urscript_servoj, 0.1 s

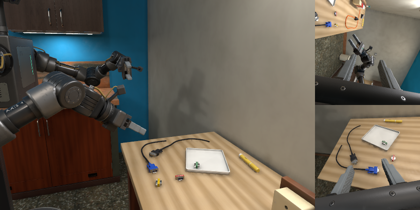R joints 13 63 2 121 -62 -24 -93, 541 -417 178, 77 26 -59, 34 -94 4, 63. L joints 65 16 -41 85 -58 17 -34, 584 -61 334, -2 -99 -14, -4 -14 99, 50. Torso joints 720. Camera 407 -1095 440, 29 92 -25, 96 -30 0
servoj([0.2302, 1.0919, 0.0428, 2.1155, -1.0772, -0.4125, -1.6291]) # right
rq_move(110) # right
servoj([1.1312, 0.2855, -0.7185, 1.4781, -1.0124, 0.2909, -0.5988]) # left
rq_move(139) # left
set_torso([0.720])

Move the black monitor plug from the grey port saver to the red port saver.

servoj([0.3065, 1.0277, -0.0768, 2.0445, -1.1041, -0.4129, -1.7233]) # right
rq_move(109) # right
servoj([1.1526, 0.2335, -0.7365, 1.3097, -1.0576, 0.3385, -0.4801]) # left
